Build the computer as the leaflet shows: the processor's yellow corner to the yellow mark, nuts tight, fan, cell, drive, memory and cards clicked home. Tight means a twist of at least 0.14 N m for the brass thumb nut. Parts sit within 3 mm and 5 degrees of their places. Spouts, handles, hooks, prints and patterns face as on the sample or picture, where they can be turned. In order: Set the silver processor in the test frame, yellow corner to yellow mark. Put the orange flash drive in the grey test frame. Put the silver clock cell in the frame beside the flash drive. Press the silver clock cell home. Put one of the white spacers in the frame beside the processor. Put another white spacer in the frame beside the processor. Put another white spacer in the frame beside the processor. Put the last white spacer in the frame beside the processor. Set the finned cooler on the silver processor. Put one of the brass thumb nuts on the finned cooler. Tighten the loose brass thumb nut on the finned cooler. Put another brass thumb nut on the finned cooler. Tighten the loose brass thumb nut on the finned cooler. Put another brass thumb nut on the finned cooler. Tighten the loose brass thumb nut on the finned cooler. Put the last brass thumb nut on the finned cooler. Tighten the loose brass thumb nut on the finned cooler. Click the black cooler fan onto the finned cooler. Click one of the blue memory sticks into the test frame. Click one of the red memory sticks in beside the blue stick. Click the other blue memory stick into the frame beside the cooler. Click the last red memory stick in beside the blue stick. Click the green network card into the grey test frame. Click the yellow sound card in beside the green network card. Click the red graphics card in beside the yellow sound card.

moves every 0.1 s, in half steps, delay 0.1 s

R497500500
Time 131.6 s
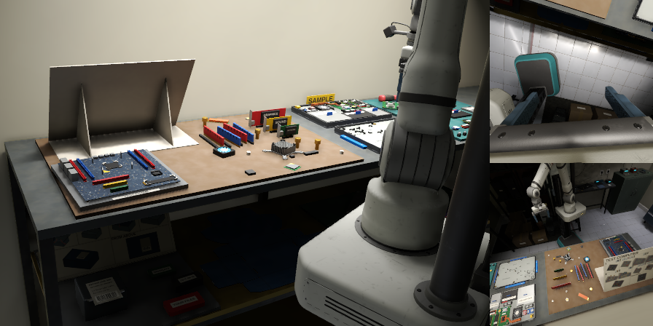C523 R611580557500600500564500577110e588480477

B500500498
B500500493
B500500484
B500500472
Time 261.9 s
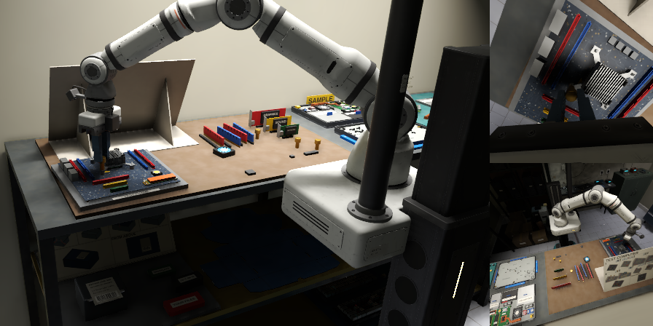C523 R417629541498600499545502589018e501527530

R500500497496612499500
R500500497496612499500
R500500497496614499500
R500500497496614499500
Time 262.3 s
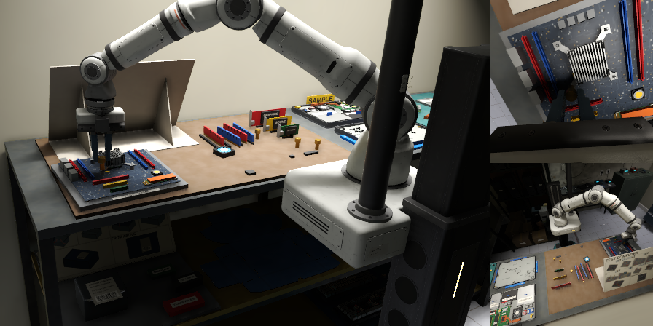C523 R417629541498600499596502526018e501527530

R500498497496612499500
R500498497496612499500
R500498497496612499500
R499498499496612499500
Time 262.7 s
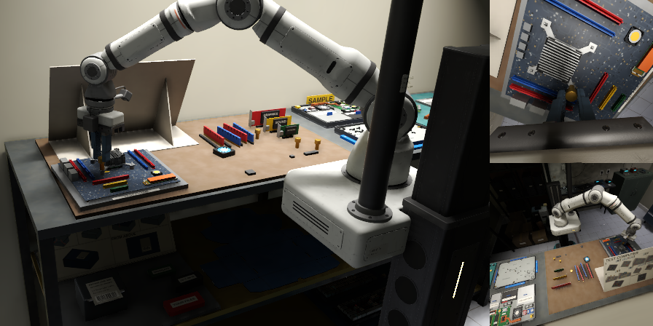C523 R417629541498600498584501446018e501527531

R499498499496614499500
R499500499497608497500
R500500497497578497500
R500500497497544500510
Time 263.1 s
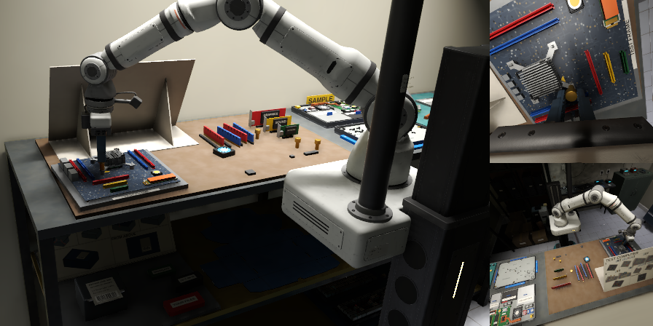C523 R417629541498600498521499402018e501527531

R500500497499520501508
hold
R500498500
R501498501499496499500
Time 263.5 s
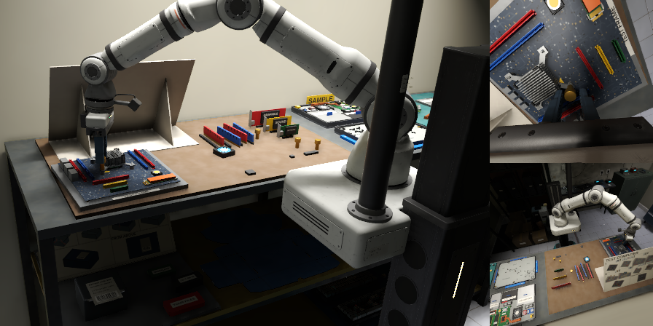C523 R417629541497600498507498400026e501526530

R501500501500476500500
R500500500501452501500
R500500500501422501500
R500498500501400501500
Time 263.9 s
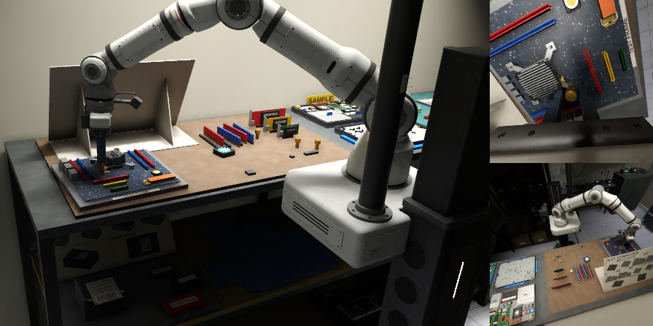C523 R417629541498600498532499405026e501526531

R500500500503390503500
R500500500503388503500
R500500500503388503500
R500500500503388503500
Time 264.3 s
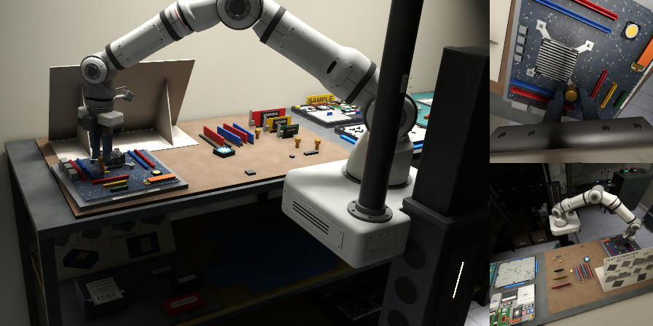C523 R417629541498600498591501458026e501527531

R500500500503388503500
R501498499504386501500
R500498500504386501500
R500500500501388501500
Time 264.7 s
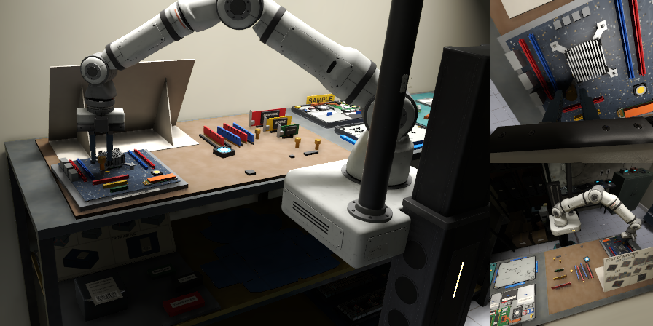C523 R417629541498600498592503540026e501526531

R500500500501388501500
R500500500503388503500
R500500500503388503500
R500500500503388503500
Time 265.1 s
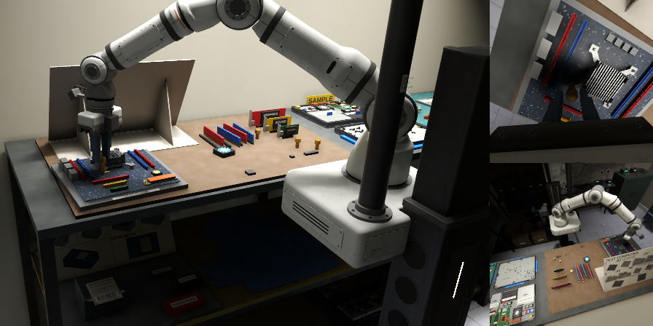C523 R417629541497600498532503595026e501527531

R500500500503388503500
R501498499504388501500
R501498499504388501500
R500500500503386503500
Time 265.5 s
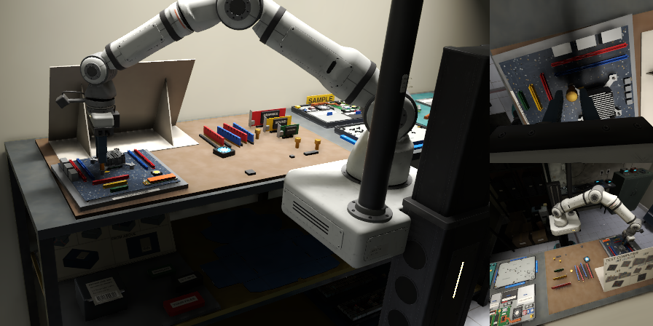C523 R417628541498600498451501587026e501527531

R500500500503386503500
R501500501503388503500
R500498500503388503500
R500500500503388503500
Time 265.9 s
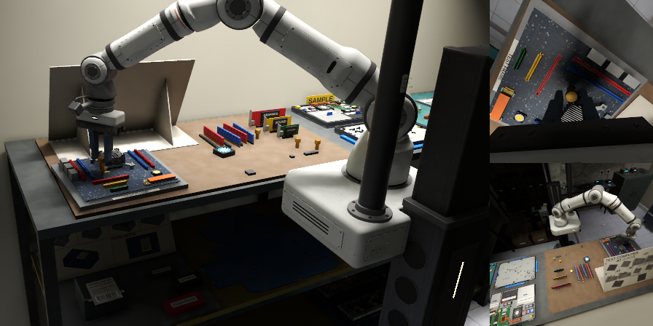C523 R417629541497600498402498522026e501526531

R500500500504388501500
R500500500504388501500
R500498500503388503500
R500500500501394501500
